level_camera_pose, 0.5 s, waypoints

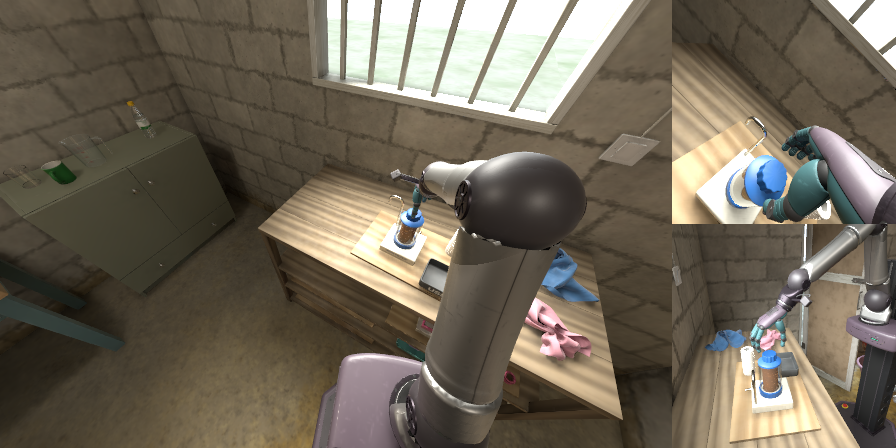R 277 547 565, 0 100 0, 33 0 94, 73, tips 15 3 124, 21 91 125, 4 91 125, -12 92 122, -28 93 108. Base. Camera 796, 0 75 66, 100 0 0
R569637391500600500533500594073t500500500i500500500m500500500r500500500l500500500 B500500500

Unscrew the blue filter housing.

R569645391501600499567500574070t500501500i500499500m500497500r500498500l500499501
